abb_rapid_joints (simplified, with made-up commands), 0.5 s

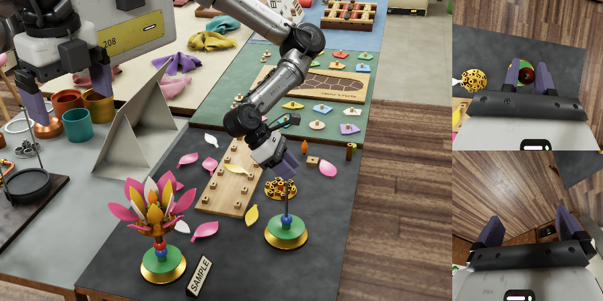R joints 111 64 -86 101 104 -111 39, 469 -390 650, 0 0 -100, 0 100 0, 94. L joints 54 32 -96 112 11 -96 -69, 467 141 228, 63 29 -72, 42 -91 0, 29. Torso joints 552. Base. Camera 1073 -701 975, -58 60 -55, 74 68 -5
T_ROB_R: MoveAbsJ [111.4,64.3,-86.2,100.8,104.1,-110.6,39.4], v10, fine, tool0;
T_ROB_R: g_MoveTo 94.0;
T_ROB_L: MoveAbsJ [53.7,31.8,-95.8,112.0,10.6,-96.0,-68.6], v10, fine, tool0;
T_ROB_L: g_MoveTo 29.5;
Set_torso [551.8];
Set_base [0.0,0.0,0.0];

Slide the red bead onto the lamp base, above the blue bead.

T_ROB_L: MoveAbsJ [52.9,31.7,-96.3,110.7,9.8,-94.9,-68.2], v30, fine, tool0;
T_ROB_L: g_MoveTo 22.8;
Set_base [-0.1,-0.2,0.0];
